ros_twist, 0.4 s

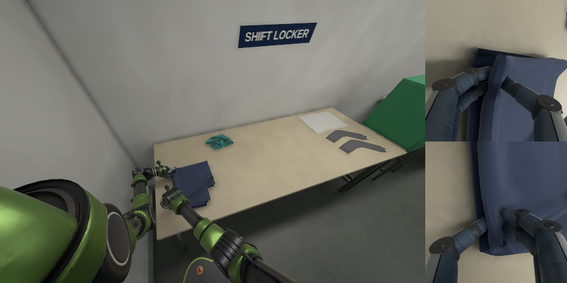R 413 328 860, 49 -4 -87, 51 -80 32, 13, tips 0 -16 145, 12 15 146, -12 15 146. L 577 433 860, 51 -34 -79, 45 -69 58, 7, tips 0 11 143, 12 -12 146, -12 -13 145. Base. Head 15 45. Camera 112 25 1736, 68 18 -71, 26 -97 0

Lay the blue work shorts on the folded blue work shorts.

right_twist: {linear: {x: -0.005, y: 0.004, z: 0.005}, angular: {x: 0.00, y: 0.00, z: 0.00}}
right_gripper: {position: 0.031}
right_thumb: {thumb_x: 0.000, thumb_y: -0.014, thumb_z: -0.001}
right_index: {index_x: 0.000, index_y: 0.014, index_z: 0.000}
right_middle: {middle_x: 0.000, middle_y: 0.013, middle_z: 0.000}
left_twist: {linear: {x: -0.003, y: 0.006, z: 0.006}, angular: {x: 0.00, y: 0.00, z: 0.00}}
left_gripper: {position: 0.031}
left_thumb: {thumb_x: 0.000, thumb_y: 0.028, thumb_z: 0.005}
left_index: {index_x: 0.000, index_y: -0.026, index_z: 0.002}
left_middle: {middle_x: 0.000, middle_y: -0.023, middle_z: 0.003}
cmd_vel: {linear: {x: 0.000, y: 0.000}, angular: {z: 0.000}}
head: {pan: 0.00, tilt: 0.00}
